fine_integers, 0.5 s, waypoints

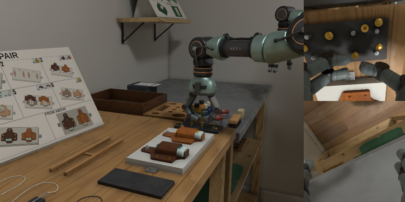R 545 -237 153, 0 0 -100, 0 100 0, 126, tips 0 -75 146, 12 74 147, -12 74 147. L 471 372 34, 0 0 -100, -96 -29 0, 12, tips 0 16 130, 12 -14 130, -12 -14 130. Base. Camera -194 1120 326, 76 -62 -22, -63 -78 0
54526,-23703,15317,1,-31399,29,12610,0,-7490,14558,1151,7364,14674,-1151,7364,14674,47090,37246,3416,25255,-18669,-14,1245,0,1557,12963,1152,-1361,13037,-1152,-1433,13047,0,0,0

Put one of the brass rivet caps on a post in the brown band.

54531,-23701,15295,2,-31388,40,12610,0,-7487,14560,1152,7360,14675,-1151,7360,14675,47063,37141,1912,25255,-18666,-14,1196,0,1572,12885,1152,-1381,13008,-1152,-1445,13039,6,13,-1
